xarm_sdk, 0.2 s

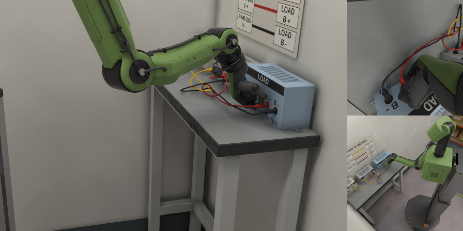R 584 -292 45, 50 -70 -51, 29 69 -66, 1, tips 20 35 106, 18 57 108, 7 45 64, -10 42 56. Base. Camera -393 -1028 460, 62 70 -36, 76 -65 4
arm.set_servo_cartesian([584.2, -291.8, 44.8, -127.8, 33.4, -167.6])
arm.set_gripper_position(9)
arm.move_thumb(19.9, 34.8, 105.8)
arm.move_index(18.4, 56.9, 107.9)
arm.move_middle(6.6, 44.5, 63.6)
arm.move_ring(-10.1, 42.4, 56.0)
base.move(0.0, 0.0, 0.0)

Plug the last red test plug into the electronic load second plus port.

arm.set_servo_cartesian([591.6, -296.0, 45.7, -127.4, 33.8, -167.4])
arm.set_gripper_position(1)
arm.move_thumb(20.5, 53.9, 93.3)
arm.move_index(23.4, 36.2, 93.8)
arm.move_middle(6.6, 44.9, 62.9)
arm.move_ring(-10.1, 42.8, 55.7)
base.move(0.1, 0.0, 0.0)
